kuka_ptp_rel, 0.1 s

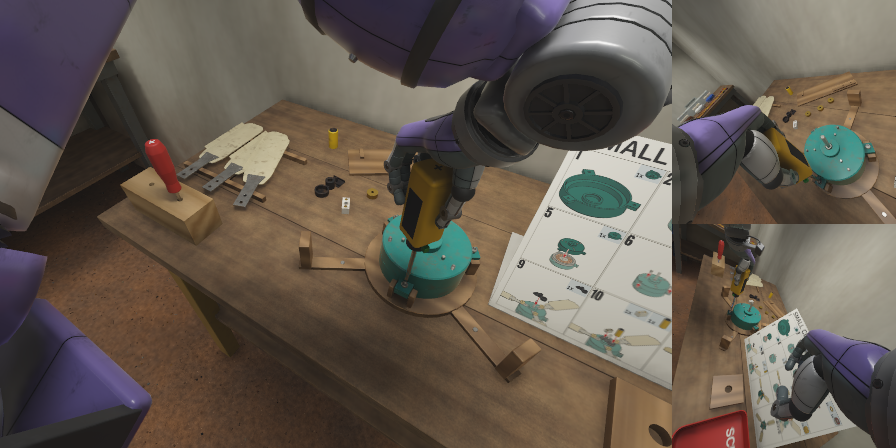R joints 101 75 -42 99 108 -88 -26, 463 -332 322, 0 0 -100, 61 79 0, 16, tips 17 25 106, 17 69 108, 6 44 74, -10 40 66. L joints 148 24 -113 118 88 -99 142, 456 99 230, 0 -1 -100, -57 -82 0, 36, tips 15 -20 125, 20 -71 126, 4 -71 126, -12 -67 122. Torso joints 411. Base. Head 32 47. Camera 161 43 491, 58 36 -73, 53 -85 0

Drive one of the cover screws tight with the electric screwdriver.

R: GRIP(16.1)
L: PTP_REL {A1 -0.35, A2 -0.13, A3 -0.17, A4 0.18, A5 -0.30, A6 0.14, A7 0.44}
L: GRIP(21.2)
